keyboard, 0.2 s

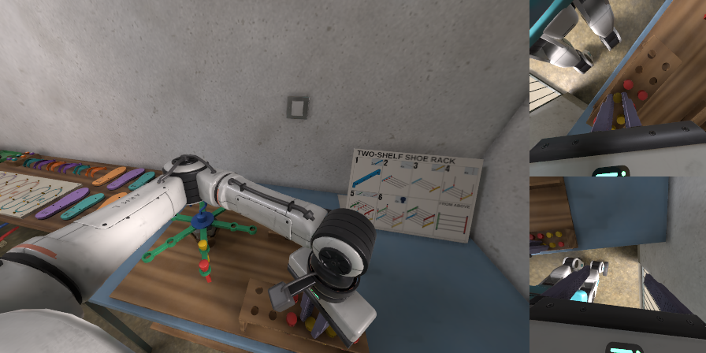R 393 232 -16, 0 100 0, 90 0 -44, 128. L 95 441 137, 0 100 0, -55 0 84, 20. Base. Camera 552, 0 55 84, 100 0 0

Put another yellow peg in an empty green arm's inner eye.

L> r28 x20
